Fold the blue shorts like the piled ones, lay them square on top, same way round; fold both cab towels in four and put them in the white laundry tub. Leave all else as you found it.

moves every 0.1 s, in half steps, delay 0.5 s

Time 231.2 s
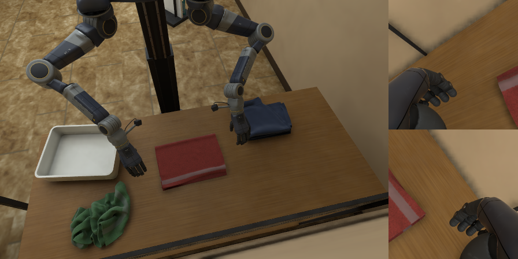C560 R433725335500600500558500419060t515509625i521584626m504584626r488584622l473584609e356639392 L546725371500600499464501593058t515490624i521417625m504416625r488416622l473416610e573652464

R519540564496518500500t500497500i500501500m500499500e518570554 L461540537496508498500t499505501i500498501m500502501
R517540566496516498500t500498500i500501500e520562554 L461540537496508500500
R517540566496516498500e521558558 L459540537496510500500
R515538555496514500500e524546548 L463538531496508500500i500499500
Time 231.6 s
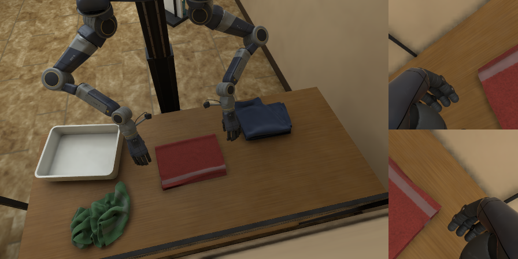C560 R437733348502600496548496412044t515518624i521577626m504578625r488576622l473578609e354658402 L538732378501600496469504595041t515480624i521425625m504423625r488424622l473423609e570659470

R515536541498508500500e522532530 L472538522t500501500
R511538531e518522520 L477538516
R510540527500502500500e519520516 L479538514
R508530521 L483528511
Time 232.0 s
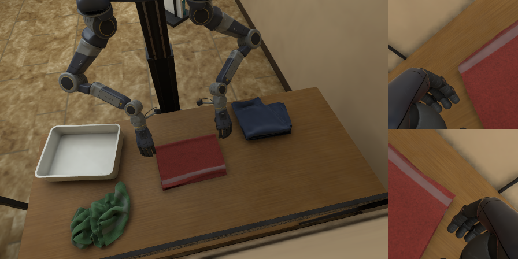C560 R442743364503600493534493406038t515520624i521574625m504574625r488575622l473577609e357675415 L528743387502600493477508597038t515479624i521426626m504426626r488425622l473423610e565667477

L492512505
R500502504
L500500502
hold
